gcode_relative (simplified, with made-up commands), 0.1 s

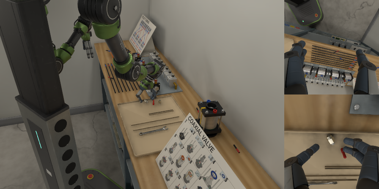R 504 -119 890, -1 -5 -100, 89 -46 2, 59, tips 0 -40 140, 12 37 139, -12 36 137. L 414 321 1136, 0 0 -100, 42 91 0, 126, tips 0 75 145, 12 -74 147, -12 -74 147. Base. Camera -518 -900 1780, 65 52 -55, 63 -78 1

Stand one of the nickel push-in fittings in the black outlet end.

T1 G91 G1 X0.2 Y-0.3 Z0.3 A0.0 B0.0 C0.0 S39.6
T1 M100 (thumb) 0.0 3.0 -0.3
T1 M100 (index) 0.0 -2.9 -0.1
T1 M100 (middle) 0.0 -3.6 0.0
